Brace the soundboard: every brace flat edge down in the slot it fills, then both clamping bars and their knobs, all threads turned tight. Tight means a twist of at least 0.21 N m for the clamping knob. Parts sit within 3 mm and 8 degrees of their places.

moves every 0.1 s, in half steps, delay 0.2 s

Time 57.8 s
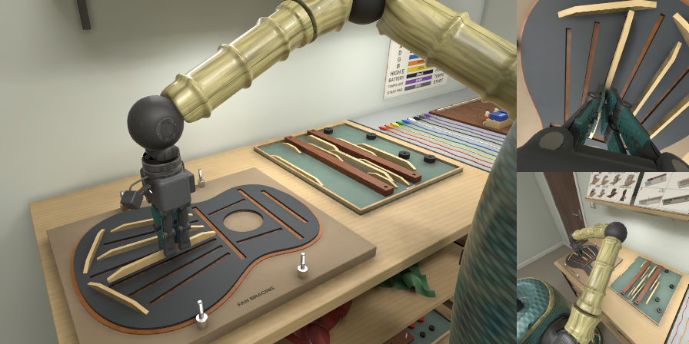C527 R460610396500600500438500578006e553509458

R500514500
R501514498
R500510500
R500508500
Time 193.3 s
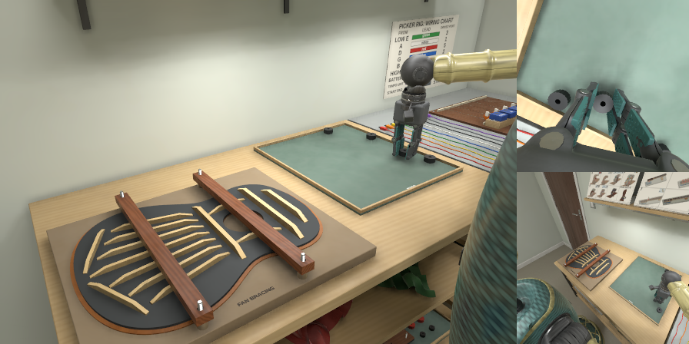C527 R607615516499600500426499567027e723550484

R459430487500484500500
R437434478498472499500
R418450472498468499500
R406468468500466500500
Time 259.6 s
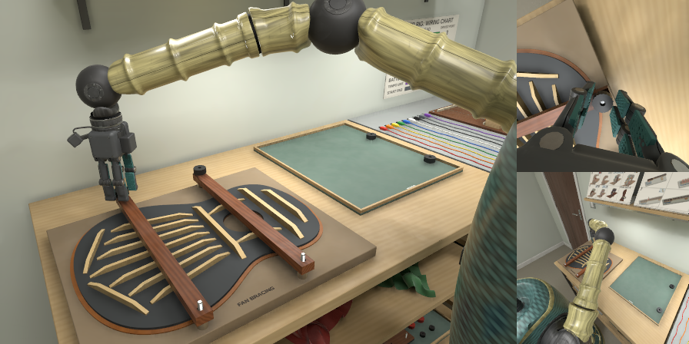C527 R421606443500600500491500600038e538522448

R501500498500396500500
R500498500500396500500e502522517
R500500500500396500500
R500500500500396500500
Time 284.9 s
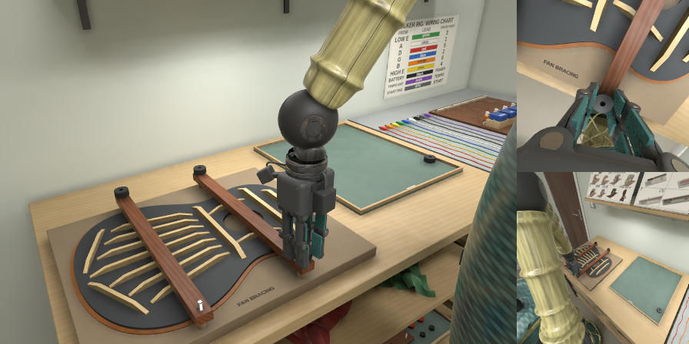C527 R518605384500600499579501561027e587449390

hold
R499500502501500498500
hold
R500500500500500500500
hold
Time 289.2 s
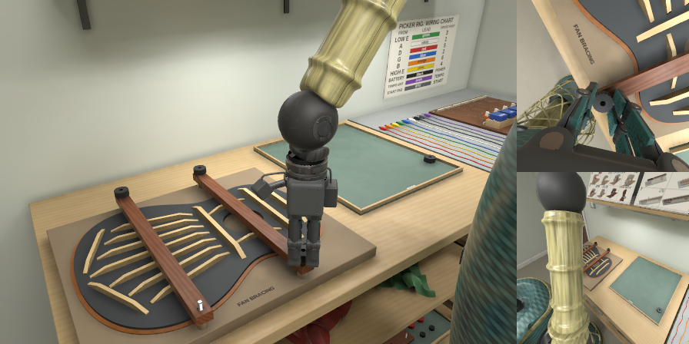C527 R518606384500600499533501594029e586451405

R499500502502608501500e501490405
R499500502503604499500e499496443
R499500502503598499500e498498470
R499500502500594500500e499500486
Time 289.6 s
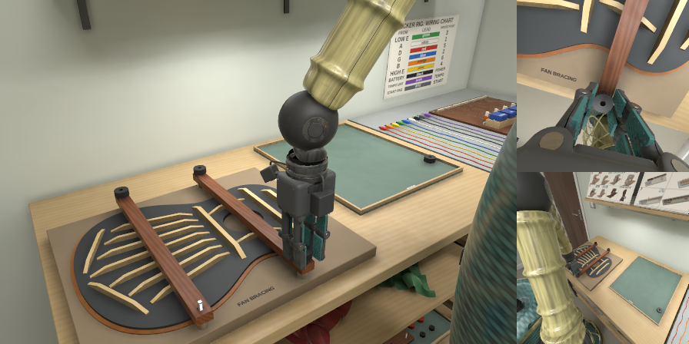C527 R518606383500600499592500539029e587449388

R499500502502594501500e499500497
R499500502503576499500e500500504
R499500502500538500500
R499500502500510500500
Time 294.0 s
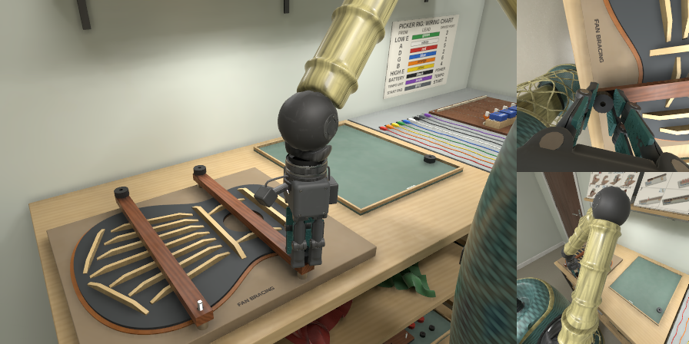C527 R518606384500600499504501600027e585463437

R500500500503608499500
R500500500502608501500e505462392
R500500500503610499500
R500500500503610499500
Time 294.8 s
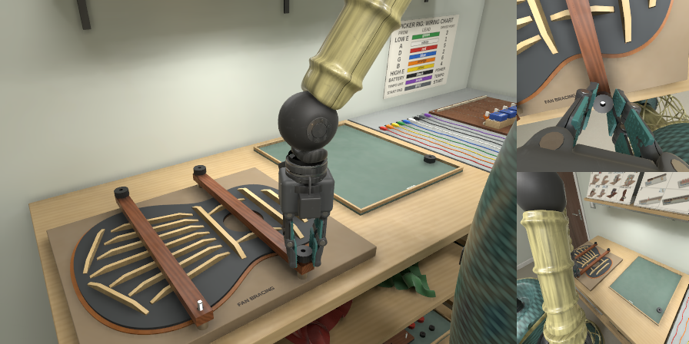C527 R518606384500600499599500485027e586449394

hold
R499498502500500500500
hold
R499498502500498500511
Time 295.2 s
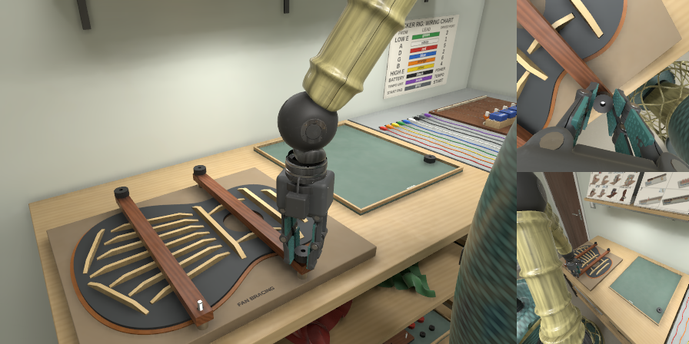C527 R518606384500600500592500460027e586449389

R500498500500470500500
R500500500500424500500e499506565
R500502500500398500500e497512591
R499500502500392500500
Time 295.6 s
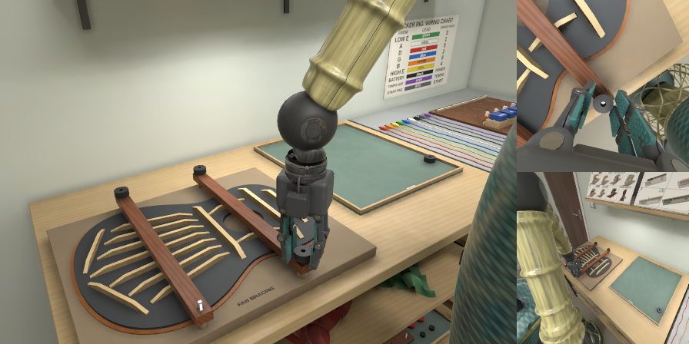C527 R518606384500600500597500476038e586450396

R501500498500390500500e497522600
R501500498501390498500
R500500500501392498500e496536602
R500500500500392500500
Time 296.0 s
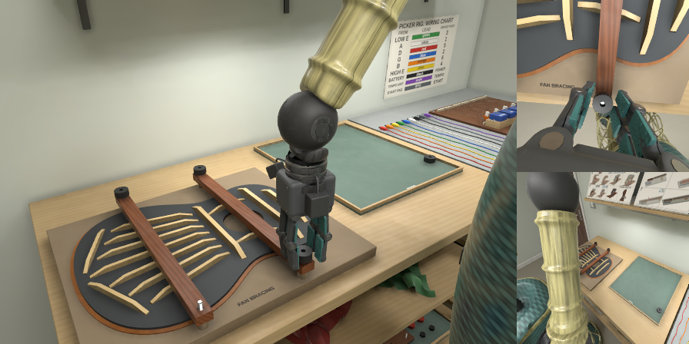C527 R518606383500600500583500556038e585454417

R500500500500392500500e493548603
R500500500500392500500
R500502500498392499500
R501502498499392497500e490562587
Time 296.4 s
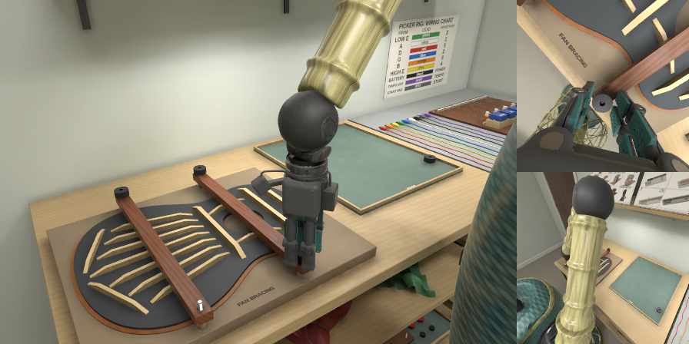C527 R518606384500600500514500599038e584464440

R501500498500390500500
R500500500500390500500e490564574
R500500500500392500500
R498502499500392500500e489564560
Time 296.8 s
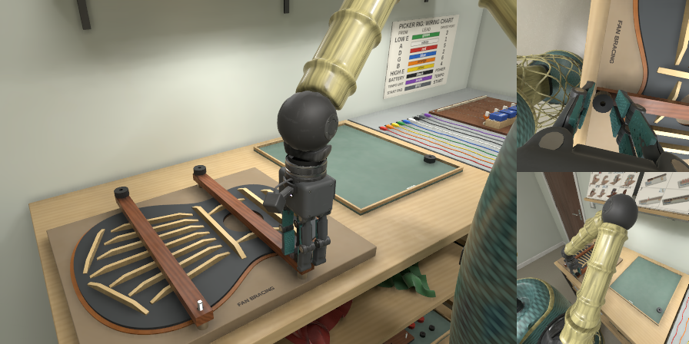C527 R518606384500600500436500577038e582478458

R501502498500390500500
R501500498500392500500e491560547
R501500498500392500500
R500502500501394498500e490556540
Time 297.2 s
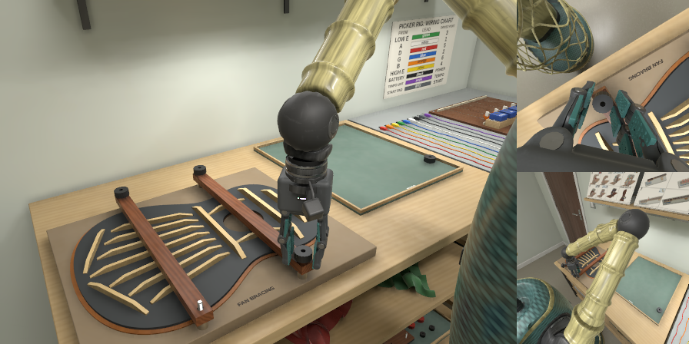C527 R518606384500600500400500504038e580492470

R500500500501396498500
R498500499498396499500e493552530
R499500497500436500462
R500502500500520500500e500492496
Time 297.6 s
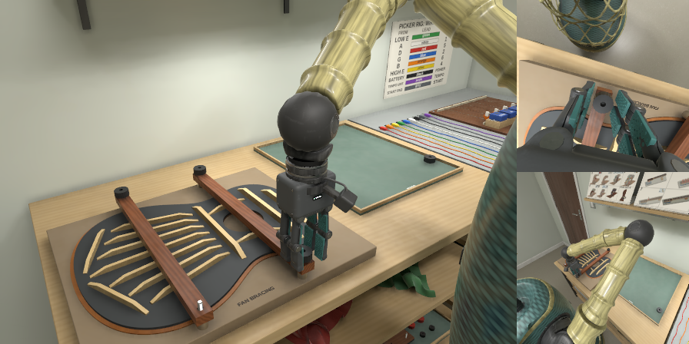C527 R518606384500600500428500430038e579503477

R501500498500582500500e505462478
R501500498500604500500e507452470
R501500498500606500500
R501500498502608501500e508444459
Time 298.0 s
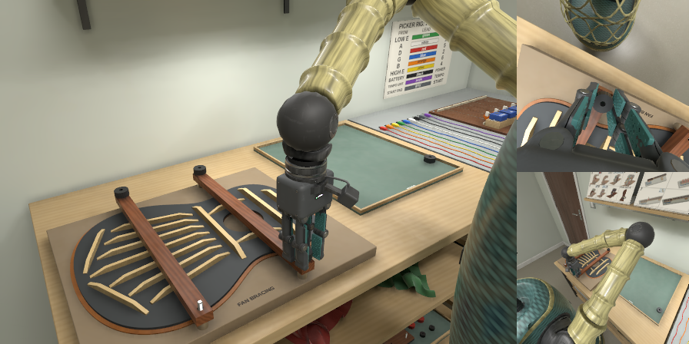C527 R518606384500600500415500447027e579498474

R501500498502610501500
R500500500500610500500e508440450
R500500500502610501500e507440445
R500500500502610501500
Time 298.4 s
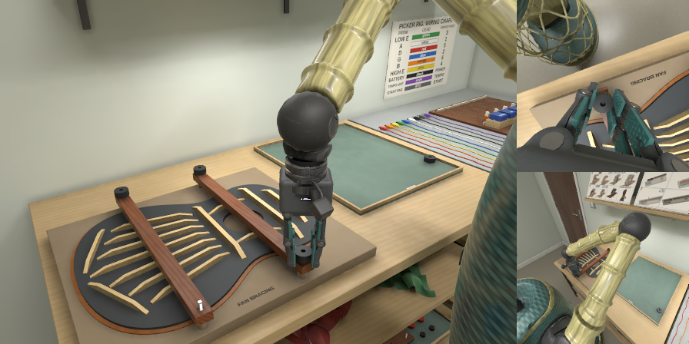C527 R518606384500600500404500527027e581485464

R500500500502610501500e508436430
R500500500502610501500
R500500500502610501500e508436416
R500500500503608499500
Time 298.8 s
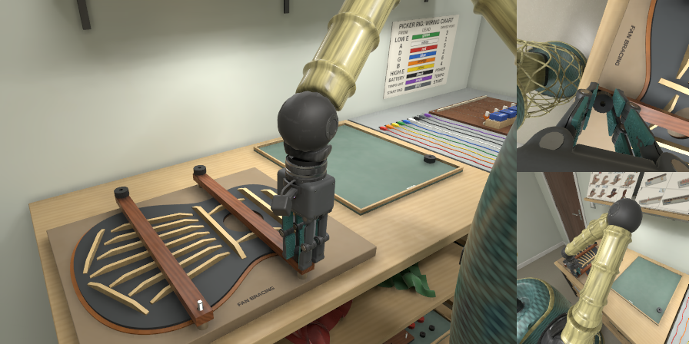C527 R518606384500600499456501590027e583472450

R500500500503608499500
R500500500502610501500e506446399
R500500500502610501500
R500500500503610499500
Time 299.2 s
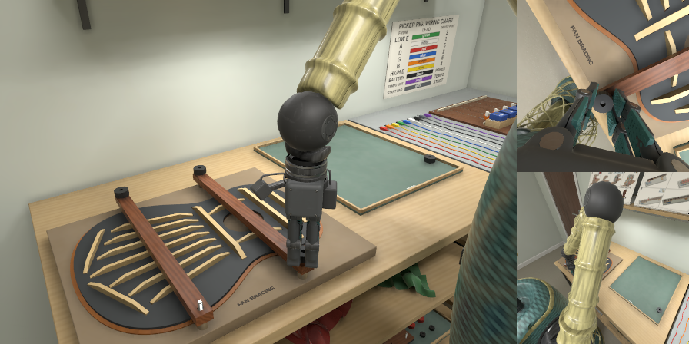C527 R518606384500600499537501593027e585460431

R500500500503608499500e505466394
R500500500503608499500
R500500500503610499500e500476394
R500500500503610499500
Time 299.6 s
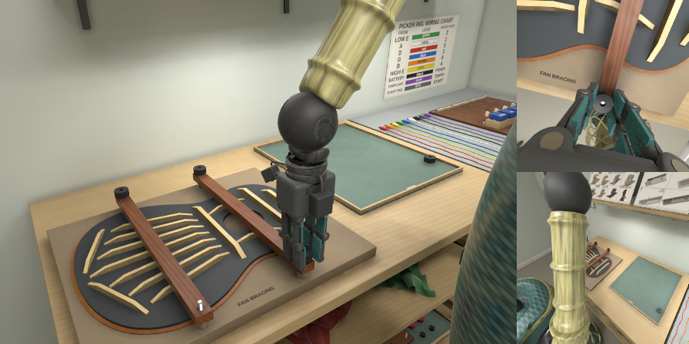C527 R518606384500600499594501535027e586452409

R499500502503594499500
R499498502503552499500
R499498502503516499500
hold
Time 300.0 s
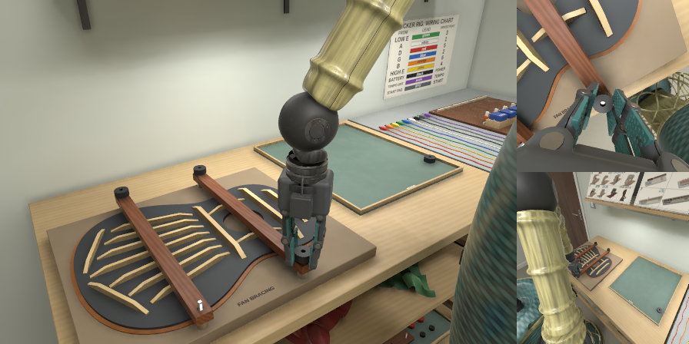C527 R518606384499600499594500467027e586449394

hold
R500500500500500500500
hold
hold
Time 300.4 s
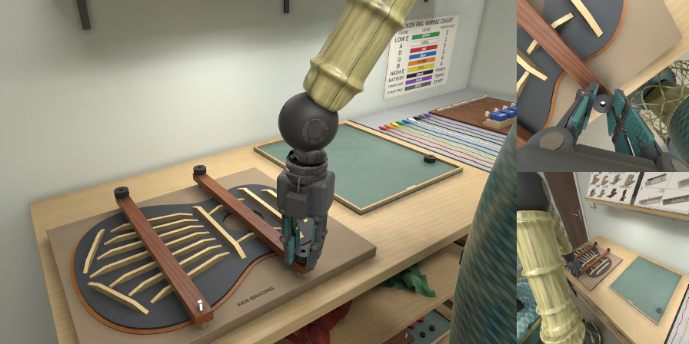C527 R518606384499600499591500459027e586449391

hold
R500500500501450498511
R500500500501404498500
R499500502500390500500e498514597
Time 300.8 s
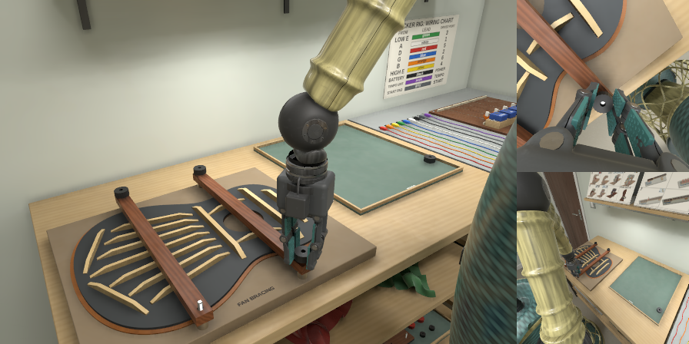C527 R518606383500600500596500473029e586450394

R500500500500390500500
R500500500500390500500e497526603
R500500500500390500500
R500500500500392500500e495540604
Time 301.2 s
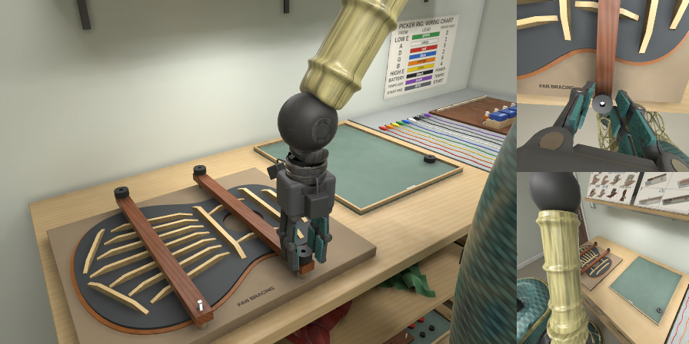C527 R518606384500600500584500554038e585454415

R501500498501392498500
R500500500501392498500e493552598
R500500500500392500500
R500500500498392499500e492560591
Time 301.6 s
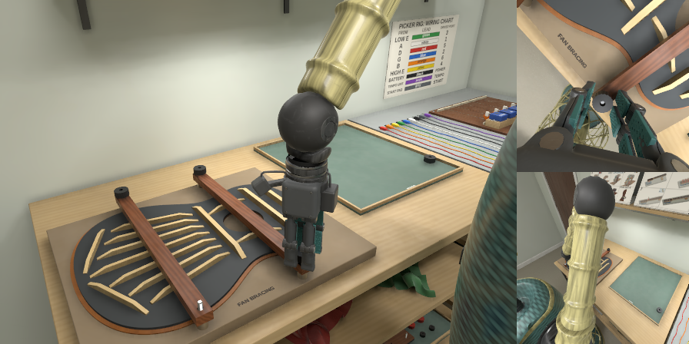C527 R518606384500600500516500599038e584464437

R501500498498392499500
R499502497500390500500e489564576
R501500498500390500500
R500500500500392500500e489564562
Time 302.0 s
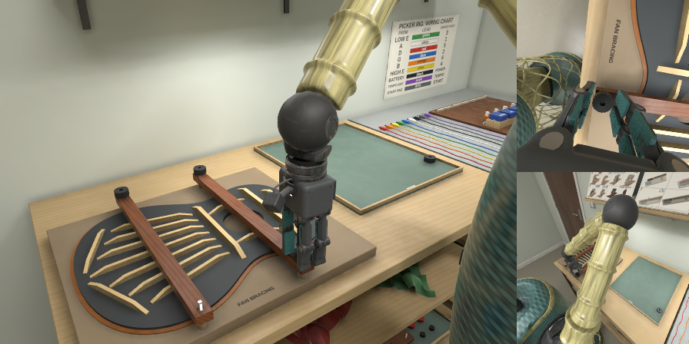C527 R518606384500600500438500578038e582477456

R500500500500392500500
R500502500501392498500e489562551
R501502498501390498500
R498500499500392500500e492556541
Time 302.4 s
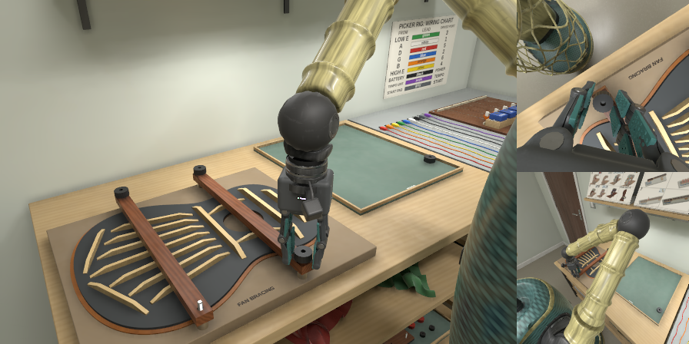C527 R518606384500600500400500506038e580491469

R498500499498396499500
R501502498498396499500e492552532
R501502498500402500462e492548528
R500500500500468500500
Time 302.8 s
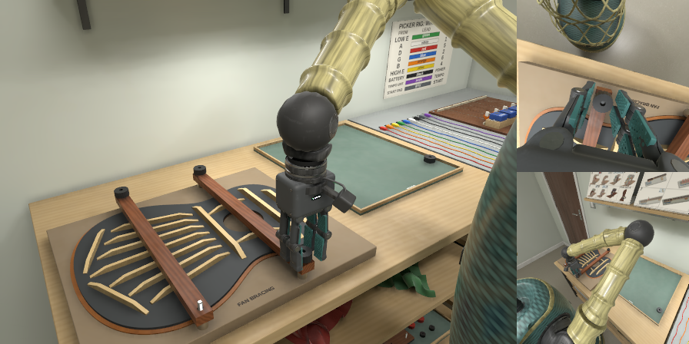C527 R518606384500600500427500432038e579502477

R500500500500552500500e503476486
R500498500502594501500e505456473
R500498500502604501500
R500498500500608500500e507444461
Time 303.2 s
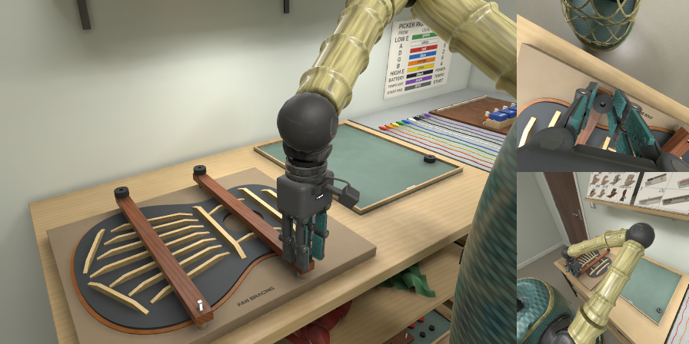C527 R518606384500600500416500446029e579501476

R500498500500610500500e509444457
R500498500502610501500e509442453
R500498500502610501500
R500498500502610501500e508436443
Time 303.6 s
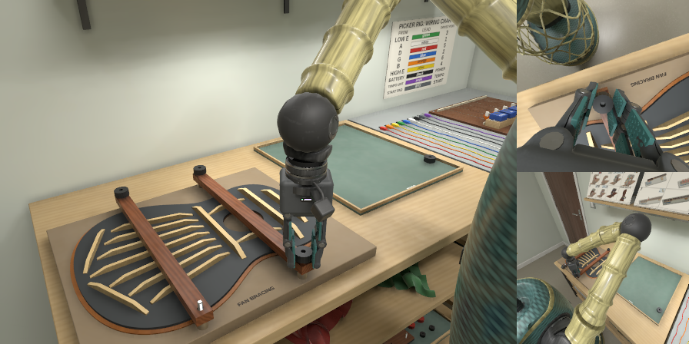C527 R518606384500600500403500525029e581488467

R500498500502608501500
R500498500502608501500
R500498500502610501500e509436423
R502498501503610499500
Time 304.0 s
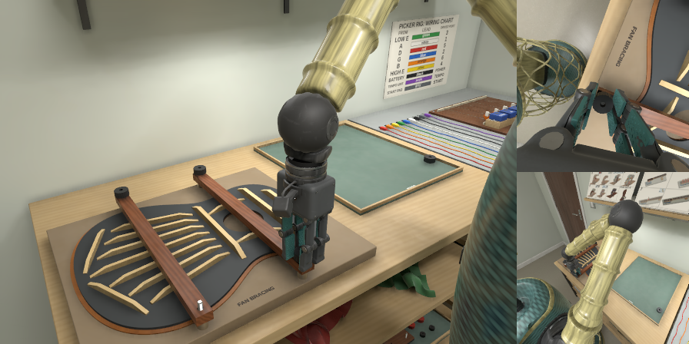C527 R518606384500600499454500589029e582474453

R502498501503610499500
R502498501503610499500e508444404
R502498501503610499500
R502498501503608499500
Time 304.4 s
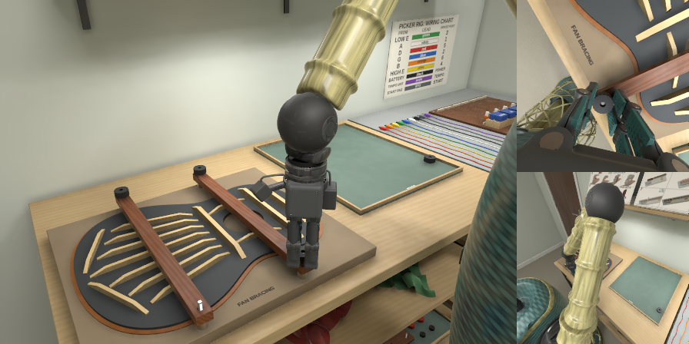C527 R518607384500600499535501593029e584462435

R502498501503608499500e506460395
R500498500503610499500
R500498500503610499500e503470393
R500498500503608499500
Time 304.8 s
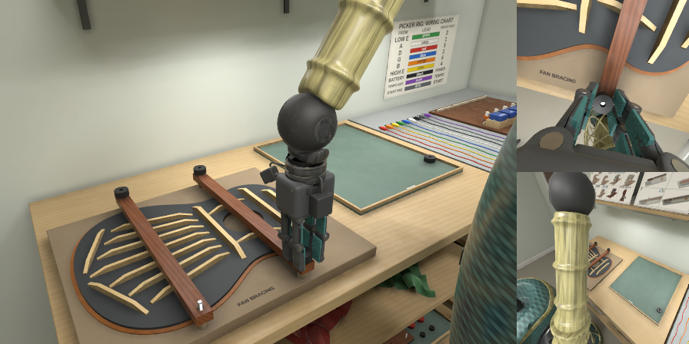C527 R518607384500600499593500536029e585453413

R500498500503608499500e501482396
R500498500503580499500
R500498500503534499500
hold
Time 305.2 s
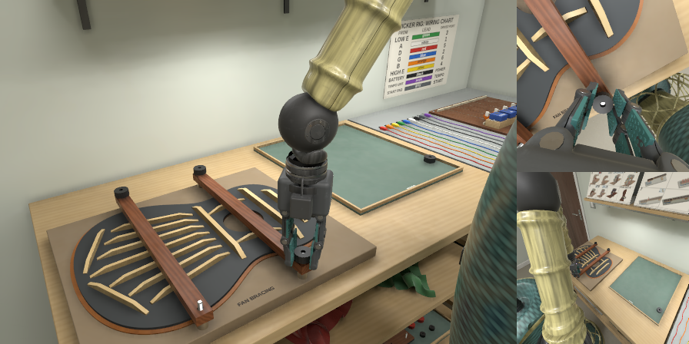C527 R518607384500600499593500463029e586450394

hold
R500498500501454498510
R500498500501408498500e499510579
R500498500500390500500
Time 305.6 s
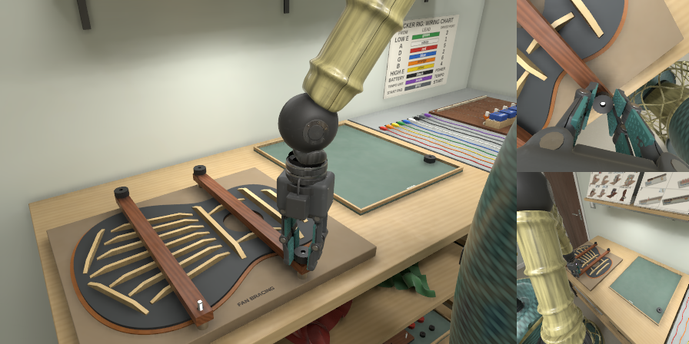C527 R518607384500600500596500473029e586450396

R500498500500388500500e498522601
R501500498501390498500
R498502499501392498500e493536603
R500502500500392500500
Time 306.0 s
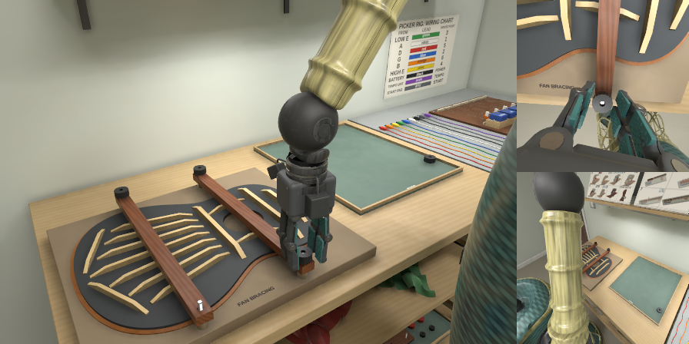C527 R518606384500600500584500554039e585454417

R500500500498392499500
R501500498498392499500e492554600
R501500498500392500500e492560596
R500502500500390500500
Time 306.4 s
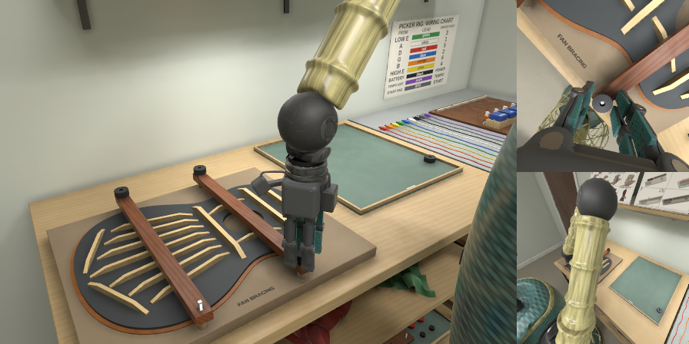C527 R518606384500600500517500599039e584465440

R500500500500390500500e490562578
R500500500500392500500
R501502498501392498500e488564566
R501500498501392498500
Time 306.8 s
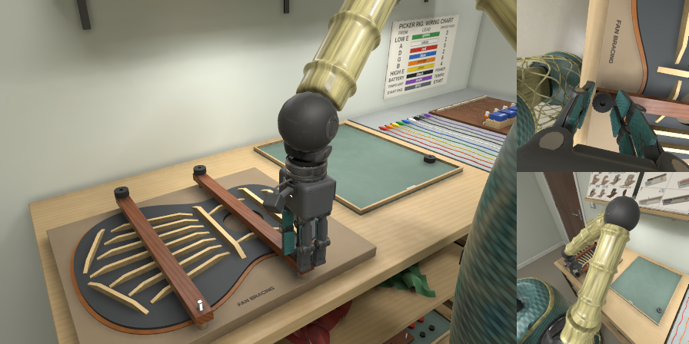C527 R518606384500600500438500578039e582478457

R498500499500392500500e491562554
R499500497498390499500
R501502498498390499500e491558543
R500500500500394500500e493556539
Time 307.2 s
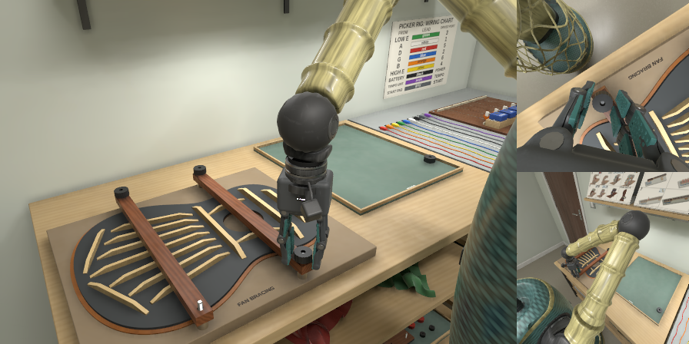C527 R518606384500600500400500506039e580492470

R500500500500396500500
R501500498500396500500e491550529
R501502498500402500461
R500502500500466500500e497516510
